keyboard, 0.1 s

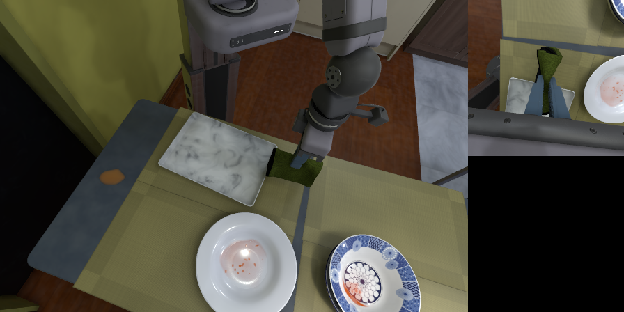R 189 504 269, 1 100 0, -32 0 -95, 10. Camera 1395, 6 88 48, 100 -7 0

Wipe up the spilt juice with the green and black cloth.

> a22 f1 w5 x4
